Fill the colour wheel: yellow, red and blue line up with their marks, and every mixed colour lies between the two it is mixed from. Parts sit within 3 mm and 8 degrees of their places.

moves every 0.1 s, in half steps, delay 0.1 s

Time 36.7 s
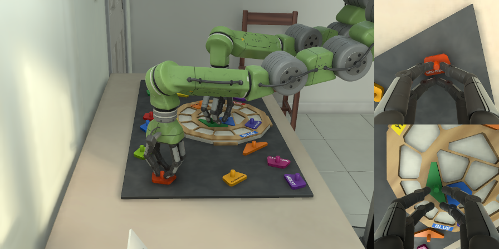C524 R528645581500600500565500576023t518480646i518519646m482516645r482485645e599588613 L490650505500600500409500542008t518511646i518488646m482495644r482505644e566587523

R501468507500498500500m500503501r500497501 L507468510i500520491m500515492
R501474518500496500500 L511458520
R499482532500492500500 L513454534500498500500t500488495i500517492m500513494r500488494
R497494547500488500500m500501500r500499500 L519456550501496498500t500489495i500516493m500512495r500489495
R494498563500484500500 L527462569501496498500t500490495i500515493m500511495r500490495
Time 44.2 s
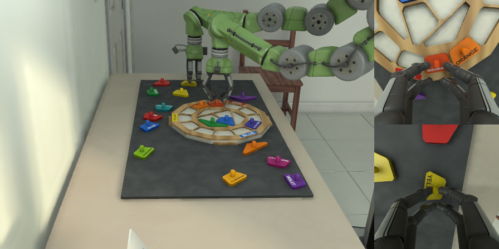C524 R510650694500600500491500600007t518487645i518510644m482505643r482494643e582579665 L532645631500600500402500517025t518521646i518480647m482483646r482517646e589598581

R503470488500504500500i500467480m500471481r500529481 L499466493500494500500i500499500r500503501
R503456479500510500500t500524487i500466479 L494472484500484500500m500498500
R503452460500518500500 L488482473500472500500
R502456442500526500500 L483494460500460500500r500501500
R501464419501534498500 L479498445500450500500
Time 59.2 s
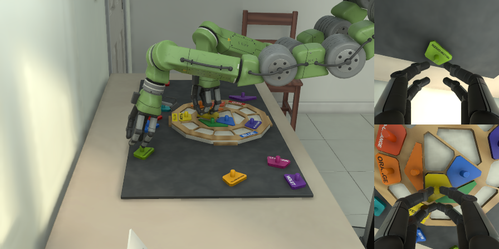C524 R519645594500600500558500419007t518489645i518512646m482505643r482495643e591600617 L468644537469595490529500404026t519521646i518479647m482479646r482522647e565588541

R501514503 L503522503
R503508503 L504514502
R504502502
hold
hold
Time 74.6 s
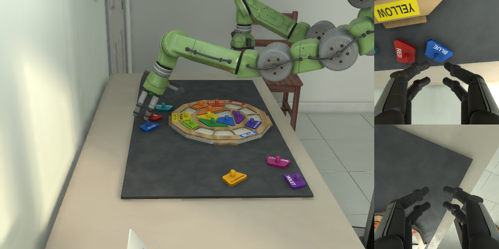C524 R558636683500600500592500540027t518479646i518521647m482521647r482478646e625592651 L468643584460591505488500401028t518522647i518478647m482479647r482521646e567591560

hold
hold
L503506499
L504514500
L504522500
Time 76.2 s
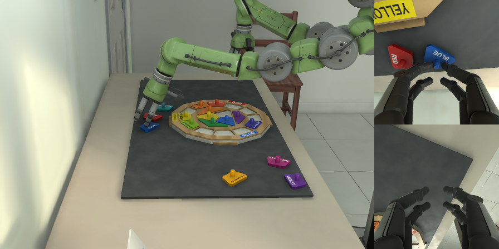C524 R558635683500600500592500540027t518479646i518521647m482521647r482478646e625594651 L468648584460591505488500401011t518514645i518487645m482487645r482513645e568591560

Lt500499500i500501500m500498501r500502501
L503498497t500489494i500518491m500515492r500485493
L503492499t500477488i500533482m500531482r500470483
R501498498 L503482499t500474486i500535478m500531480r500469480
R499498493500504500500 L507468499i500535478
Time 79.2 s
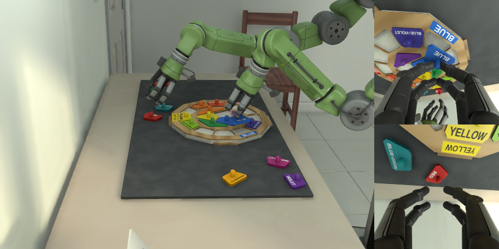C524 R473637603445583490517500401027t518479646i518522647m482521647r482478646e584592624 L542636575463591518456500410007t518512646i518489646m482496644r482506644e627621543

R491524496500508504500 L508524501500502500500
R497516501 L504518502
hold
R504500502
hold
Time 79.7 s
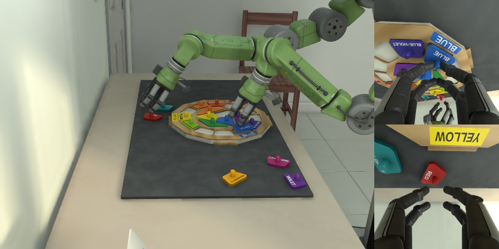C524 R470642601442581495509500400027t518479646i518522647m482521647r482478646e582591621 L544642575464591519454500411007t518512646i518489646m482496644r482506644e630623542

hold
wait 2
R503498503 L501500503
R502498505
hold
hold
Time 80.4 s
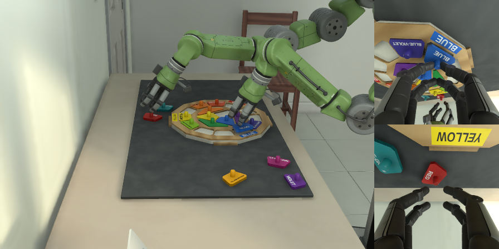C524 R470642601442581495509500400027t518479646i518522647m482521647r482478646e582591622 L544642575464591519454500411007t518512646i518489646m482496644r482506644e630623542

hold
R502500501 L503500503500496500500
R503504503 L503502503500494500500
R503510503 L501506503500494500500
R503516503 L502510501500496500500
R502518501 L502512501
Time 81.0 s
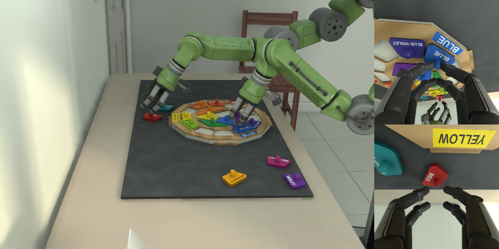C524 R470644602442581495509500400027t518479646i518522647m482521647r482478646e582591622 L544644575463591517458500409007t518512646i518489646m482496644r482506644e630624542

R502518501 L502512501
R503510499
R504504502 L502500501499498502500
hold
R504498502 L502500501500500500500
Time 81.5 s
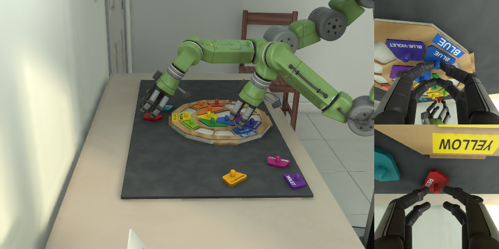C524 R470647602442581495509500400027t518479646i518522647m482521647r482478646e582592622 L544646575463591517459500409007t518512646i518489646m482496644r482506644e631624542

hold
Rt500502500i500497500m500497500r500502500 Lt500489495i500516492m500512494r500488494
R503500499t500508500i500492500m500492500r500508500 L502498501t500496498i500506498m500504498r500496498
Rt500502499i500497499m500497499r500503499 Lt500501500i500499500m500499500r500501500
Rt500511496i500484494m500484494r500516494 L502498501t500501500i500499500m500499500r500501500
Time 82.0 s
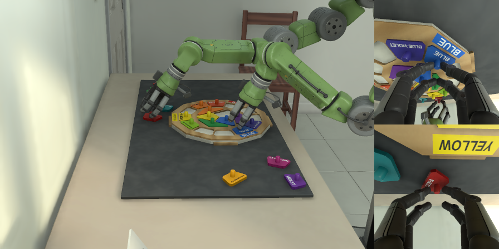C524 R470647602442581495509500400018t518483646i518517647m482517647r482483646e582592622 L544646575463591517458500409009t518513646i518488646m482495644r482507644e631624542

Rt500503500i500496500m500496500r500503500 Lt500501500i500499500m500499500r500501500
Rt500501502r500501502 Lt500502500i500498500m500498500r500502500
Rt500495502i500505502m500502503r500499503 L502496501t500506500i500494500m500492500r500507500
Rt500504498i500492497m500494498r500506498 L502488501t500507500i500492500m500488501r500510501
Rt500517493i500476489m500477489r500522489 L502480501t500504500m500489502r500510502
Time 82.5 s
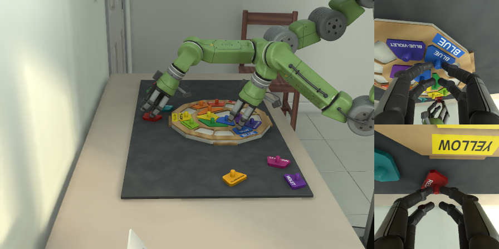C524 R470647602442581495509500400015t518484647i518514646m482511646r482488646e582592622 L544645575463591517458500409019t518518646i518484646m482489644r482512644e631624542

R504492502t500527486i500465479m500467478r500532479 L502472501t500502500m500492502
R504482502t500526485i500466478m500470479r500530480 L503466499r500504501
R510468502t500525486i500467479m500472481r500528482 L501468494498502499500
R517456505t500523488i500468481m500473483r500527484 L499472487499504497500
R531454509500502500500e525528507 L496484474498508495500
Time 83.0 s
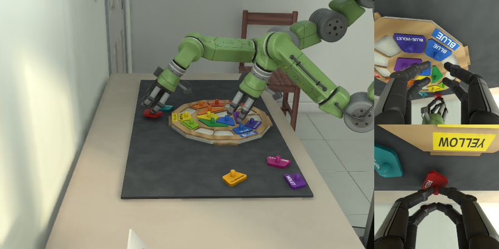C524 R471643602441581495509500400006t518489645i518510645m482504643r482494643e583592622 L544638574464592517458500409027t518521646i518479646m482479646r482521646e629622543

R545456513t500522488m500474483r500526484e532540507 L493494462496512494500
R562464519500502500500t500522489i500469482m500474484 L491500446495514491500
R577474523t500521489m500475484r500525485 L489500432493516490500
R589486526500502500500i500470483m500475485r500524485 L485500421491518490500m500499500
R595494529501504498500 L484500417490518487500
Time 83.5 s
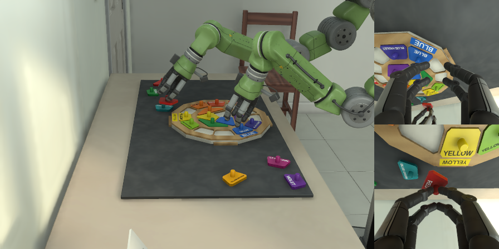C524 R486634606441581495508500400006t518488645i518510645m482504643r482495643e594604625 L541637560473595517447500416027t518522646i518479646m482479646r482521646e624618542

R596500529 L483500414489518486500
R597502528t500520490i500471484m500476486r500523487 L483500414488518488500
R599502528500502500500m500477486e542524510 L483500414490518489500e468456484
R598500530i500472484e535522509 L483500414490516489500e469452482
R598500530500504500500 L484500412487516490500
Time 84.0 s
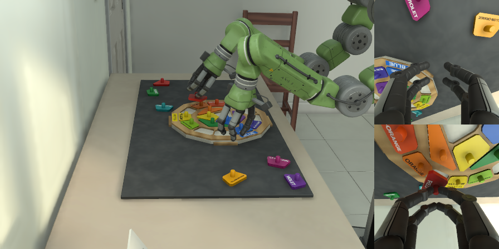C524 R512633614442581497506500400006t518488645i518510645m482504644r482494644e614617629 L537637537487598513433501426027t518522646i518479646m482478646r482521646e616608538

R598504530t500519490i500473485r500522487 L485502415487518490500
R593504528m500478487 L487500420486518492500
R583506526501502498500 L488500427486518492500
R569512522 L489504441490516493500
R554518517500502500500 L492508453491514496500
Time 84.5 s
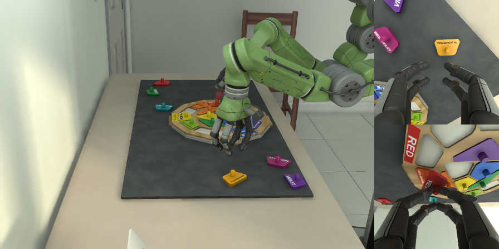C524 R535634621441581498504500400006t518488645i518510645m482504644r482494644e635624634 L533638515498600504422501437027t518522646i518479646m482478646r482521646e606599532

R536526512500502500500 L496518470494510499500
R523530508 L497526481496506500500
R512526503 L499524493
R505518502 L501516498
R502510501 L502508501
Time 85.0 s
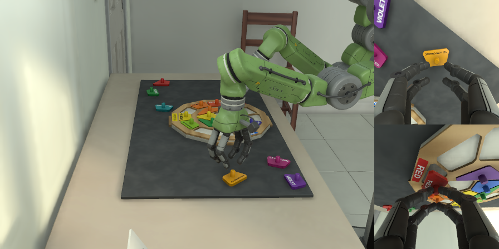C524 R542641623441581498503500400006t518488645i518510645m482504644r482494644e645627636 L532644509500600500418500443027t518522646i518479646m482478646r482521646e604600530

hold
L503498503
hold
R502498501500502500500
R504500502500506500500 L502502501
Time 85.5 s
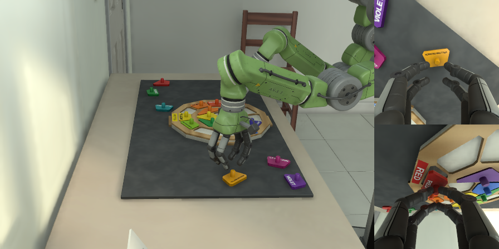C524 R542642623441581498503500400006t518488645i518510645m482504644r482494644e646627636 L532644509500600500418500443027t518522646i518479646m482478646r482521646e604600530

R504502502500510500500 L502506501
R504508502500510500500 L502510501
R504510500500508500500 L502516501
R504512502 L502520501
R502512501500502500500 L502520501
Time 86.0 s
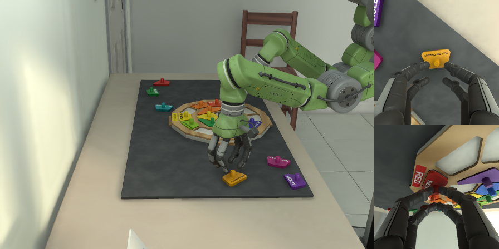C524 R543643623441581503495500400006t518488645i518510645m482504644r482494644e647628636 L532648509500600500418500443027t518522646i518479646m482478646r482521646e604602530

L502510501
hold
hold
Rt500510496i500485494m500488494r500512494 L504500502t500495500i500505500m500505500r500495500
R502498501t500500499i500499500m500499500r500501500 L504502500t500490500i500510500m500511500r500490500
Rt500499500i500501500m500501500r500499500 Lt500497499i500505499m500505499r500495499
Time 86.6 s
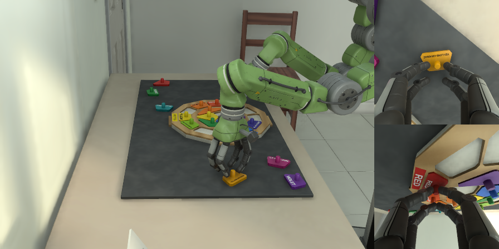C524 R543645623441581503495500400007t518488646i518511646m482505644r482494644e647628636 L532650509500600500418500443022t518519646i518481646m482481646r482519646e605604530

Rt500499500i500501500m500501500r500499500 Lt500488495i500518493m500518493r500482493
Rt500499500i500502500m500501500r500499500 Lt500497500i500503500m500503500r500497500
R502498501t500498500i500502500m500502500r500498500 Lt500501501i500500501m500500501r500501501
R502490501t500492500i500508500m500511501r500490501 Lt500491496i500515493m500510495r500490495
R502478501t500493500m500512501r500489501 Lt500480489i500530482m500526484r500474484
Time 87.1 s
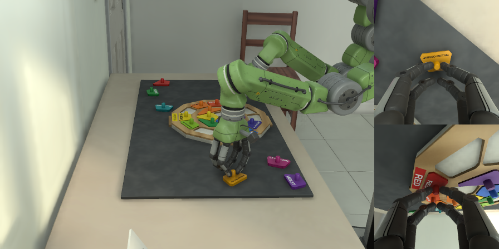C524 R543644623442581503495500400014t518484646i518514646m482508645r482491644e647628636 L532650509499600500418500443011t518514646i518487646m482491645r482510645e605604530

R502470501t500496501m500510502r500490502 L502492501t500476486i500534478m500529480r500471480
R502466501m500506501 L501484503t500477487i500532480m500527482r500473482
R502468505i500502501r500497501 L500470509500506500500t500476487i500533480m500528483r500472483
R502474510499500497500 L501458518500516500500
R503484517500500496500m500501500 L499452532500532500500
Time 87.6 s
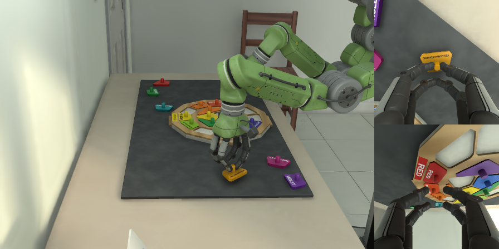C524 R543637624442581503495500400027t518478647i518521646m482520646r482479646e644626635 L532646510499600500416500445006t518512645i518489644m482495643r482505643e605602530

R506494527499498493500 L499456548498546499500t500479489i500531482m500525484r500475484
R506498536500498491500 L494464567498558499500t500485493i500523489m500517491r500483491
R507500544500498489500 L490472581501564498500t500491497i500515495m500509496r500491496
R506500551499498487500 L488484591501568498500t500489496i500517493m500511495r500489495
R507500553500500485500 L487492595500568500500t500486494i500521490m500515492r500485492
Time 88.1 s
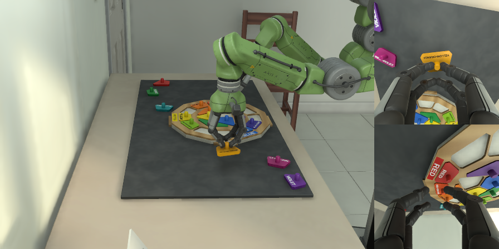C524 R544636632448586502496500400028t518478647i518522647m482521646r482479646e641625636 L530637526500600500400500491008t518513645i518489645m482494644r482505644e604595535

R508500556500500485500 L488496597502568501500t500482491i500524487m500519489r500481489
R508500556500498485500 L486496596502568501500t500481490i500527485m500521487r500479487
R509500554498498484500 L487498595502568501500t500479489i500529483m500524485r500476485
R509500554500500485500 L487500595502568501500t500477487i500532480m500526483r500474483
R509500554500500485500 L484498591502568501500
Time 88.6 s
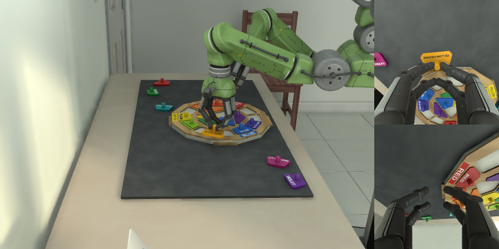C524 R546636647461592500498499400028t518478647i518522647m482521646r482479646e635621639 L526636552500600500415500552007t518512645i518490645m482495643r482505643e601591543

R509500554501498483500 L484498591502568501500
R507498553500498485500 L483498589500568500500m500527482r500473482
R507496553500498485500 L481498588502568501500t500477487i500533479
R509496554500498485500 L481498588501568503500
R509496554500500485500 L479498587501568503500
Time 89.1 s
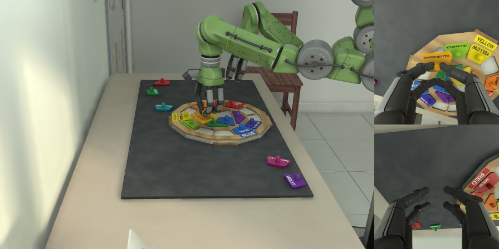C524 R548636662475597499499499400028t518478647i518522647m482521646r482479646e629615644 L520636576501600500463501593006t518512645i518490645m482495643r482505643e593587553

R509496554502500486500 L477498586502568501500
R509496554502498486500 L475498585502568501500
R507494553500498485500 L476498579502568501500e463482545
R508494552500498485500e483478514 L477502571502566501500e464492541
R509496550502498486500 L481510557502560501500e471498535
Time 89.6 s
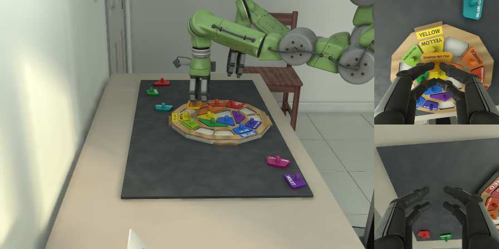C524 R550636677489599499501499400028t518478647i518522647m482521646r482479646e622607649 L514636599501600499526501597006t518512645i518490645m482495643r482505643e584581565

R508498545502500486500 L483516543501552503500
R506494536500500489500 L488520527503538503500
R507496525501498492500 L495528515502522501500
R503494517 L498524504502510501500
R502498510502500496500 L501518498t500482491i500527485m500521488r500479488
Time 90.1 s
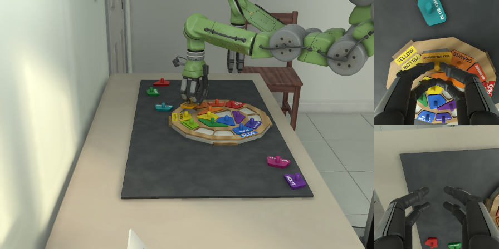C524 R551635687499600500502500400028t518478647i518522647m482521646r482479646e617600655 L510642609501600499559500581006t518512645i518490645m482495643r482505643e578580572

R503498503 Lt500488495i500518491m500513494r500487494
Lt500491496i500515493m500509495r500491495
Lt500490496m500510495r500490495
Lm500510495r500490495
hold
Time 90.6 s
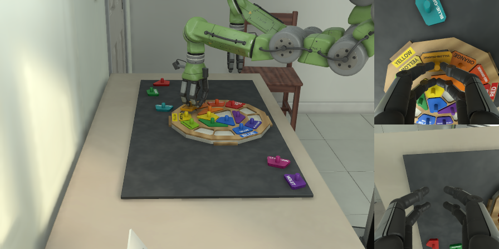C524 R552635688500600500502500400028t518478647i518522647m482521646r482479646e617599655 L510644609500600500559500581008t518513646i518489645m482494643r482505643e578581572

hold
R502498496 L502500496i500514494m500509496
R501498494 L502500495
L502498495
hold
hold
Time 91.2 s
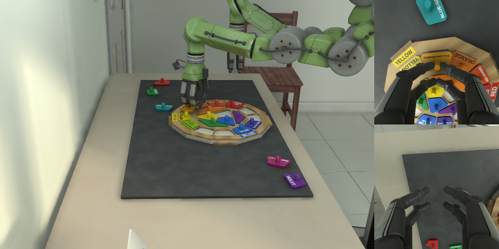C524 R551635688500600500502500400028t518478647i518522647m482521646r482479646e617599655 L510644608500600500559500581008t518513646i518489645m482494644r482505643e578582571

Lr500491496
L501502498500498500500e497510501
L501506498500496500500e495514502
L501512498500494500500e497510501
L501514498e497506501
L503514497e497506501
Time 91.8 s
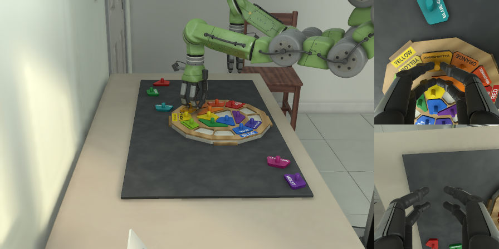C524 R551635688500600500502500400028t518478647i518522647m482521646r482479646e616599655 L510646608500600500557500582008t518513646i518489645m482494644r482506644e578584571

Lt500488495i500515493m500511495r500489495e497502501
Lt500490496i500513495m500509496r500491496
Li500513494
hold
Lt500495498i500507497m500504498r500496498
L502498496t500499500i500501500m500501500r500499500
Lt500501500i500499500m500499500r500501500
Lt500502500i500499500m500499500r500501500
Lt500502500i500498500m500498500r500502500
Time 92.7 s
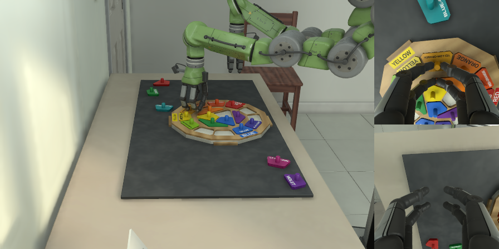C524 R552635688500600500502500400028t518478647i518522647m482521646r482479646e616599655 L510647608500600500556500583012t518515646i518488646m482492644r482507644e578584571

Lt500502500i500497500m500497500r500503500
L503492499t500506500i500493500m500490501r500510501
L503484499i500493501m500489502r500511502
R502498501 L503472497500498500500t500503500m500491502r500509502
R502498505 L505460493500494500500m500495501r500506501
R502500516 L505460489500486500500i500498500
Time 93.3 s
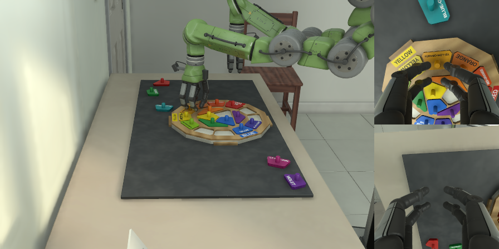C524 R551635688500600500502500400028t518478647i518522647m482521646r482479646e616599655 L510644608500600500556500583025t518521646i518480646m482482646r482518646e578583571

R503500528 L507470484500478500500m500498500
R504502537 L510484476500470500500
R502502545 L514494473500464500500
R502502545 L514496473500464500500
R501500542 L510494476500468500500
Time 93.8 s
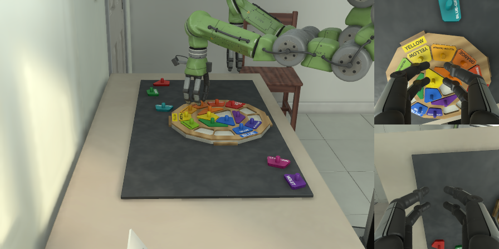C524 R552636696500600500502500400028t518478647i518522647m482521646r482479646e614599659 L512638604500600500536500593027t518521646i518479647m482479646r482521646e581583568

R502500531 L509492480500474500500
R502500521 L506492485500482500500
R502498510 L506494492501490498500
hold
hold
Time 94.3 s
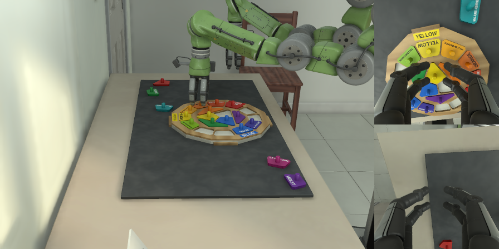C524 R551637704500600500502500400028t518478647i518522647m482521646r482479646e613599664 L514637600500600500516500599027t518521646i518479647m482479646r482521646e583585566

hold
B500498503
B499494512
B499488525
B498481539
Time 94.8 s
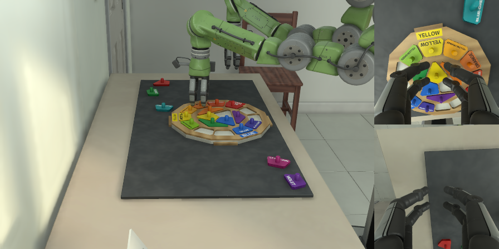C524 R549637703500600500504500400028t518478647i518522647m482521646r482479646e612599664 L514637597500600500513500599027t518521646i518479647m482479646r482521646e583585566

B498474551
B498469560
B498466567
B498464573
L501500498 B498462577
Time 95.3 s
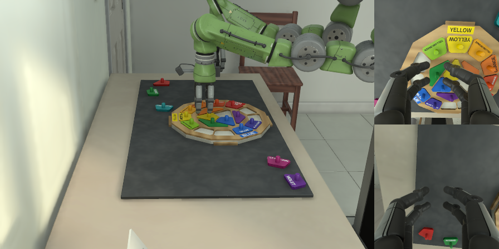C524 R530637691500600500525500403028t518478647i518522647m482521646r482479646e600599666 L517637581500600500492500600027t518521646i518479647m482479646r482521646e591585564

B499462577
B499463574
B498465569
B498468563
B498473554
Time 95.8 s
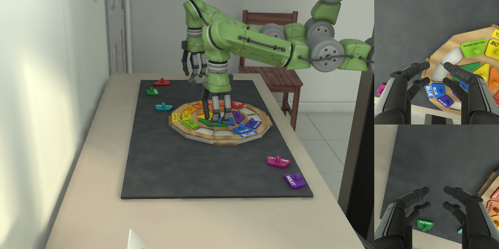C524 R508637670500600500550500414028t518478647i518522647m482521646r482479646e583599665 L526637561500600500465500594027t518521646i518479647m482479646r482521646e602585565

B499479543
B499485530
B499492517
hold
hold
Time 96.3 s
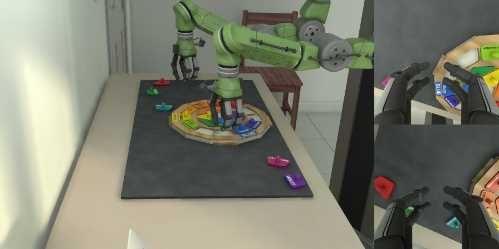C524 R501637659500600500560500420028t518478647i518522647m482521646r482479646e575599662 L532637552500600500454500589027t518521646i518479647m482479646r482521646e608585566

hold
hold
hold
R485504520500494500500
R467506540500484500500e468486514
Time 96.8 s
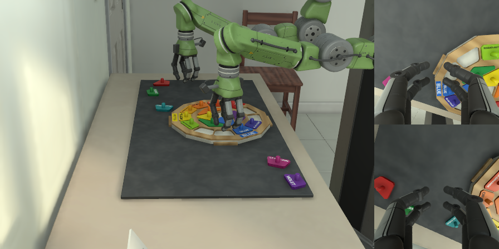C524 R501637659500600500561500421027t518478647i518522647m482521646r482479646e575599662 L532637552500600500454500589027t518521646i518479647m482479646r482521646e608585566

R444504563500470500500e451472527
R430502580499458502500e438460536
R423502591499452502500e431456542 Le496498498
R426504590501452503500
R440514572501464503500
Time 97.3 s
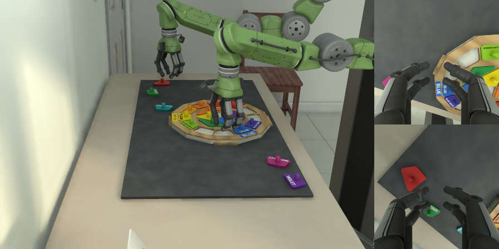C524 R484639679501600500583499445027t518478647i518522647m482521646r482479646e561591670 L532637552500600500454500589027t518521646i518479647m482479646r482521646e608585566

R457522553500476504500
R479522528
R494514508
R503506499
hold
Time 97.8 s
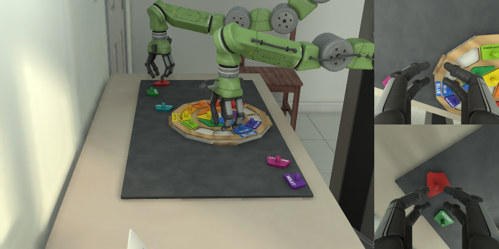C524 R475644689500600500591500458027t518479647i518522647m482521646r482479646e552585676 L532637552500600500454500589027t518521646i518479647m482479646r482521646e608585566

hold
hold
R503506497
R503514497
R505522498
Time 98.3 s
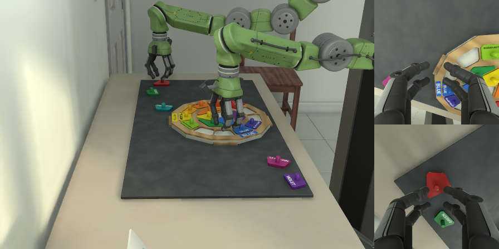C524 R476646688500600500590500457027t518479647i518522647m482521646r482479646e552586676 L532637552500600500454500589027t518521646i518479647m482479646r482521646e608585566

R504522500
R504514500
hold
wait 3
R503498499t500503500i500497500m500498500r500502500
R503500499t500509500i500491500m500492500r500508500
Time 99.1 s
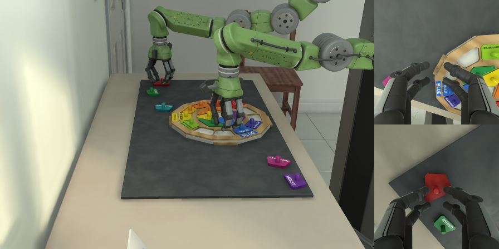C524 R476650688500600500591500458027t518479647i518522647m482521646r482479646e553588676 L532637552500600500454500589027t518521646i518479647m482479646r482521646e608585566

Rt500506500i500493500m500490500r500510500
Rt500506500i500494500m500495500r500505500
Rt500502500m500498500
Rt500508497i500489496m500491496r500509496
Rt500515493i500478490m500480491r500520491
